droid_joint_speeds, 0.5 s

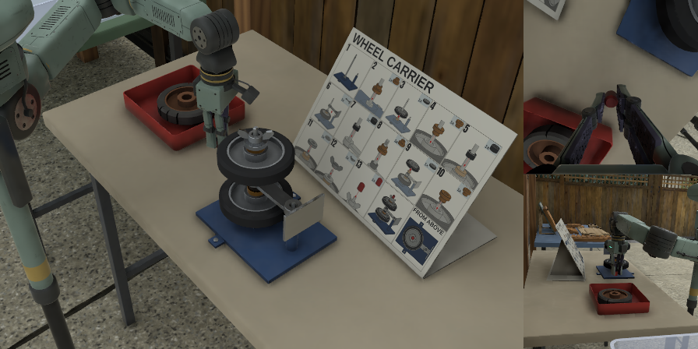R joints -13 101 78 120 75 94 -25, 496 -304 73, 0 0 -100, -99 -11 0, 18. Torso joints 567. Base. Camera -391 -926 915, 65 38 -66, 51 -86 0

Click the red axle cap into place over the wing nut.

[0.24, 0.31, -0.31, -0.36, -0.37, 0.25, -0.18, 1.00, -0.001, 0.000, 0.000, 0.000]
